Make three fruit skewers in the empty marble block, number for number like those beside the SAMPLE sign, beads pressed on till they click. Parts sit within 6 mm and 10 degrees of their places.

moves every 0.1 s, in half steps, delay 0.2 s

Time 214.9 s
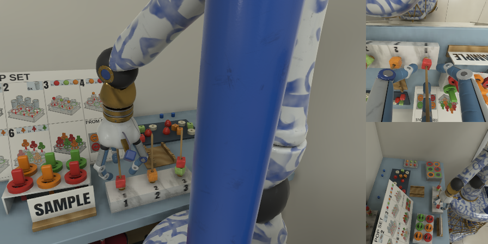C523 R466584373492598518401490507045t500470647i526515647m474515646e530475330

R502420499
R501404502
R501408502
R500426504t500503500i498499500m502499500
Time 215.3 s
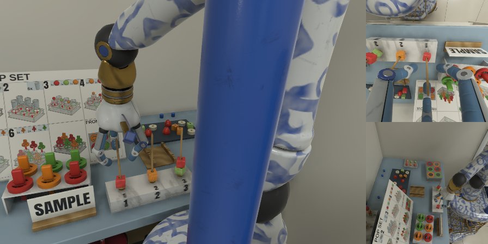C523 R466566373491598518401490506045t500470647i526515647m474515646e538476325

R502450523499500498500t500504499i495497498m504498499
R503470547496498497500t500510497i488493495m511494496
R506484577496496497500t500502499i498498499m502499499
R509490600496496497500t500498501i503502502m498501502
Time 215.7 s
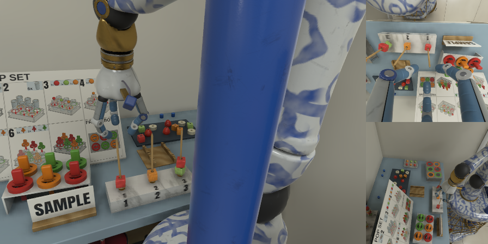C523 R467557379492598516401491505029t500476645i519511644m480511644e539476325

R512496610496494497500
R511500613496494497500i503502501m497501501
R511502613497494499500
R511506613497494499500
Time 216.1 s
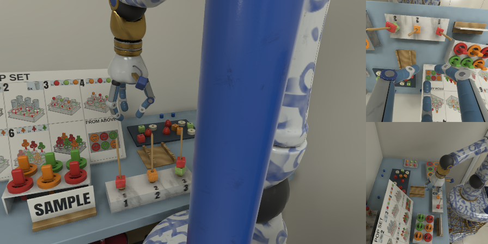C523 R468556399493599513400492502038t500473647i523514647m477513647e528475334

R511510613497494499500
R511514613497494499500
R512518612497494499500
R512524610497494499500e445538583
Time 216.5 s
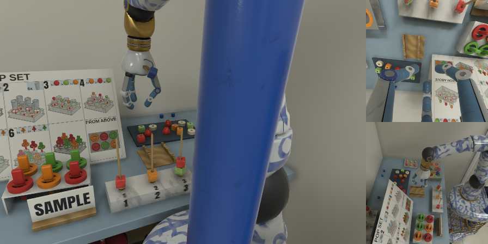C523 R470558423493599509400493498039t500473647i524514646m476513646e516479349

R509530609497496499500
R508536607497496499500
R509542605497496499500
R509550600500496500500
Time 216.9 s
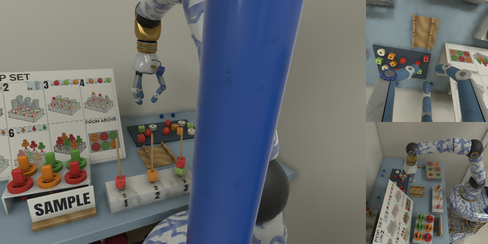C523 R472563445494600505400494494039t500473647i524514646m476513646e505488367

R508562594500498500500
R507570588500498500500
R506580580
R504584567501498502500
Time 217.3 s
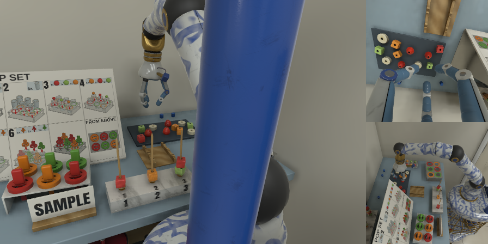C523 R474576465494600503400495492039t500473647i524514646m476513646e501503386

R502570546
R502550528
R500528513
R501512506
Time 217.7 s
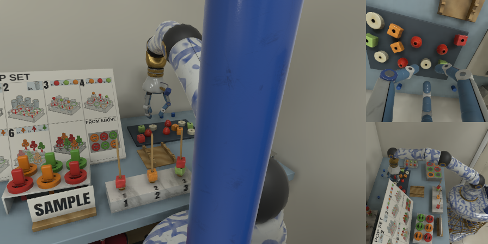C523 R474590475494600502401494491039t500473647i524514646m476513646e501516396

R499504503
hold
hold
hold
hold
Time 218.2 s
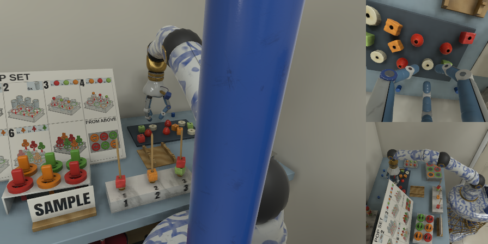C523 R474592476494600503401494491039t500473647i524514646m476513646e501517397

R497514499
R496528497500498500500
R497538499
R500540500
R500534500
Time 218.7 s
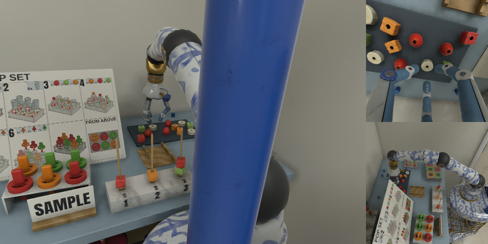C523 R474596476494600503401494490039t500473647i524514646m476513646e500518398

R500524500
R500510500
R500502500
hold
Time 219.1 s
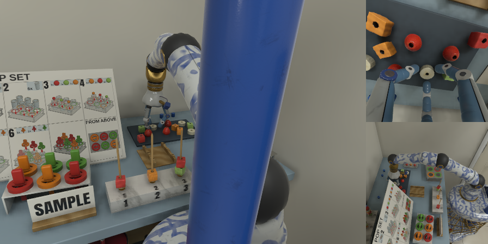C523 R474602476494600503401494490039t500473647i524514646m476513646e500520398

Rt500503500i498499500m502499500
R500500500t500505500i496498500m504498500
Rt500505500
Rt500505500i496498500m504498500
R500500500t500505500i496497500m504498500
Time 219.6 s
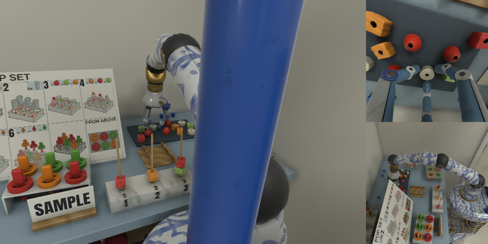C523 R474602476494600503401494490033t500476647i521513646m478512646e500520398

Rt500503500i496497500m504498500
Rt500503499i497498499m503498499
Rt500503498i496498498m504498498
hold
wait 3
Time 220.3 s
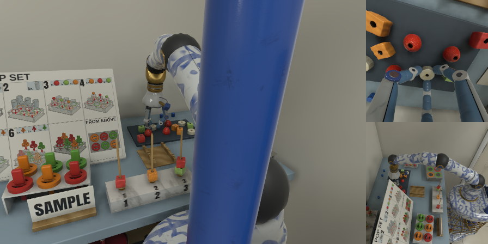C523 R474602476494600503401494490027t500480646i519511647m481511646e500520398

R500478500
R500452500
R501422497
R502406495
R499396485500502500500
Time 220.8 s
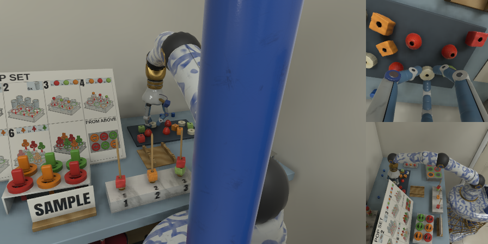C523 R474596476494600503401494490027t500480646i519511647m481511646e501517397

R498396472
R495402458499502498500e496452460
R494410443499504498500
R491422427498504501500
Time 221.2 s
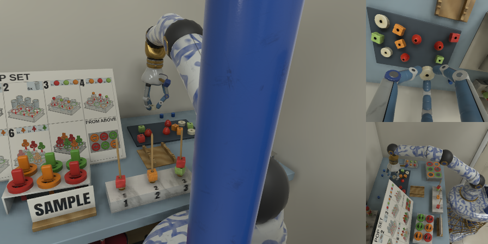C523 R473574472494600504401494491027t500480646i519511647m481511646e502508391

R492434415498504501500
R492446406497504499500
R491456400499506498500
R489466396499506498500
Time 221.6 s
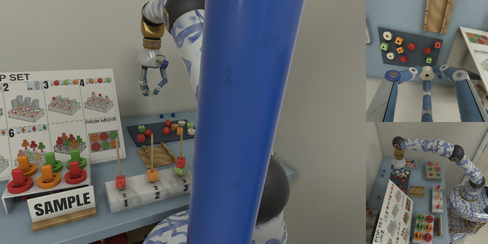C523 R472559457493600504400494494027t500480646i519511647m481511646e504493375

R488474394498506501500
R488482394498506501500
R490486393497506499500
R488490390497506499500
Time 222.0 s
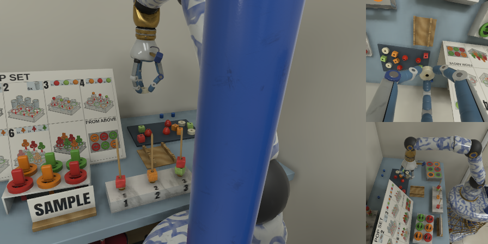C523 R470552435493600505400494499027t500480646i519511647m481511646e510482357

R488494390497506499500
R491496391497506499500
R489500392
R488504393498504501500
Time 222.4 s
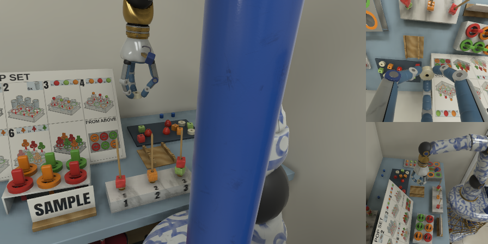C523 R468550412494600505400494503027t500480646i519511647m481511646e520477342

R488506390498504501500
R488508393497504499500
R488512399497504499500
R491512422
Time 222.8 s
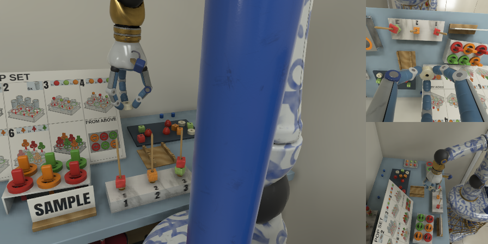C523 R466551390494600505400494506027t500480646i519511647m481511646e531475332

R496510446
R497506470
R497504486
hold
